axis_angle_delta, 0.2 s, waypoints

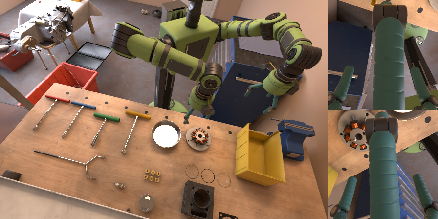R 422 -231 201, -1 -1 -100, -72 -69 1, 102. L 530 22 260, 0 0 -100, 0 -100 0, 102. Camera 629 -560 760, -43 35 -83, 53 85 8

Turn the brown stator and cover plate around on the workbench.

right position: 1.9 1.5 -3.3; rotation: 0.04 -0.02 -1.00 12.3; gripper: 10.2
left position: 0.0 0.0 0.0
